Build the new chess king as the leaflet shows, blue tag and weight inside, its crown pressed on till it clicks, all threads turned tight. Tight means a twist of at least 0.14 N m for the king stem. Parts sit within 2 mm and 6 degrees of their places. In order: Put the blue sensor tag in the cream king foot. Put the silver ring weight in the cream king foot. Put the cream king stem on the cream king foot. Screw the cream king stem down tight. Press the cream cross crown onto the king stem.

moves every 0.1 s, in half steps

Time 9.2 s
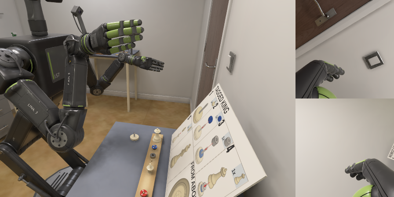C525 R493508378599488511508478403096t515488623i521606624m504605625r487606622l472604602e434589367 L510559496547495412413479455096t515512623i521394624m504394625r487393622l472396602e413612530

Ri496500500m500453485r500462496l502480507
Ri495500500m501446465r502438471l505448498
Rm502461454r503449450l507439471
Ri498500500m502484466r503476452l505461452
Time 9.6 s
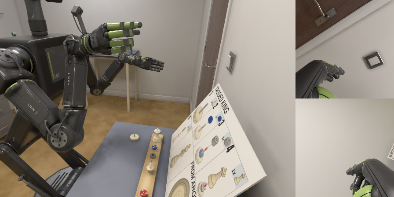C525 R493508378599488511508478403072t515488623i516604624m505546584r490541582l478542587e434589367 L510559496547495412413479455096t515512623i521394624m504394625r487393622l472396602e413612530

Rm501495484l502488465
Rr500500492l500501484
Rr500500498l500501496
R497510497500498503500t500511501i500489501m500500499l500501497 L497502492503502500500t500489501i500511501m500512500r500512500l500509504
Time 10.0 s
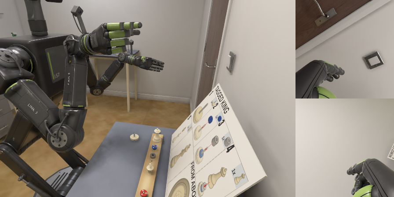C525 R493508378599488511509478403071t515488623i515605624m506543575r490540566l478539561e434589367 L510559496547496412413479455096t515511623i521395624m504394625r487394622l472396602e413612530

R497532497499496510500 L491510479508506499500
R497554497500496516500t500514501i500486501 L487520463514512499500t500487501i500513500m500512500r500511500l500506503
R495572496499494520500t500512500i500487500e456534484 L483530449521518497500t500488500i500511500m500512500r500512500l501508503
R497584495498492524500t500513500i500487500e444536476 L480536441524522497500t500488500i500512500m500512500r500512500l501514503
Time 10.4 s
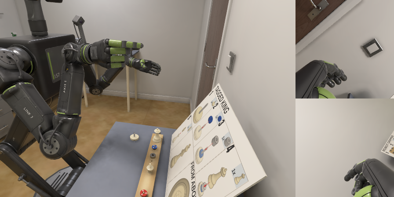C525 R493522378599501515515479403043t515506625i515585625m506543574r490540566l478539560e428595365 L507565488537506407409485462067t515494625i521413625m504412625r488412622l472408608e412612532

R497586495499490526500t500512500i500488500e442534479 L478538436525522498500t500489500i500512500m500512500r500512500l500516502
R498586496499490526500t500511500i500488500e442532482 L479538435525522498500t500494500i500506500m500507500l500506501
R498586496499490526500t500510500i500495500e442530482 L479540435527522496500t500493500i500503500m500502500r500506500l500503500
R498586496499492526500t500507500i500495500e442526482 L479540435527522496500t500498500i500504500m500504500r500504500l500503500
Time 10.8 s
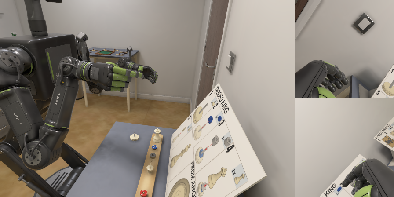C525 R493542377596519523526483405024t515520625i515574625m506543574r490540566l478539560e415602361 L502574473522524405403493475048t515484625i521422625m504421625r488422622l473420609e412611534

R498586496499492526500t500504499i500492499m500500499r500500499l501500499e442520482 L479538435527522496500t500497500r500503500
R500586497499490526500t500502500i500498500m500500501r500501500l501500500e443518483 L479538435525522498500t500493499i500504499m500503499
R500588497499490526500t501508498i501492498m500500499r500500499l500500499e446514483 L481538433525522498500t501481496i500510498m500505498
R498588496498492524500t500500501i500502500m500500501r500500501l500499500e449510483 L481538433527522496500t499500500i500499500m500501500
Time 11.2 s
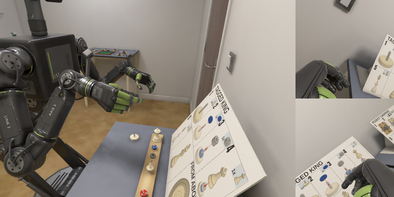C525 R492562377589537528535488407014t516526624i516567624m506543574r490540566l479539559e403606357 L498584459508541409400498491029t516472623i521430624m504426624r488424622l472422609e417610534

R500586497498492524500e452506485 L479538435527522496500t500506501m500499501
R500586497499490526500t499496501l500500501e456504486 L479538438525522498500i500495501
R500586497499490526500e462502486 L481536439523522498500
R501586496499492526500e466500487 L484530447520518498500t500501500
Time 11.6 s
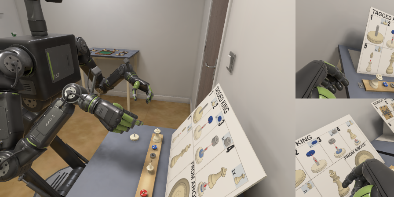C525 R492582376578553534543494410020t515522625i516571625m506543575r490540567l479539560e393607354 L494593446494557418400499507042t515481624i521425625m504425625r488424622l472422609e424609531

R500584497498492524500r500500499e474498488 L487520463515512497500
R500574497497492521500e479498490 L491510479510506498500
R500556500499494517500e487498494 L495504493503502500500
R499532502499496510500
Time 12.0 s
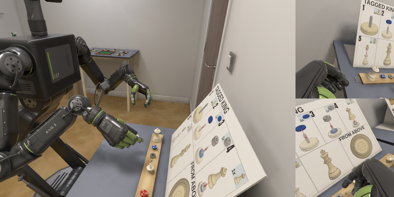C525 R492597376568564537548499412020t515522625i516571625m506543575r490540566l479539560e388607352 L492596442491562422401500511042t515481624i521425625m504425625r488424622l472422609e427609528

L499498502
hold
hold
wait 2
R497496500 L496496502
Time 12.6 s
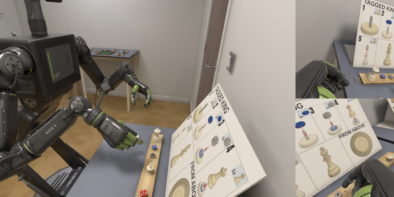C525 R492598376567564537548500412020t515522625i516571625m506543575r490540566l479539560e388607352 L492596442491562422401500511042t515481624i521425625m504425625r488424622l472422609e427609528

hold
R497496500
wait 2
R512510510
R526522519
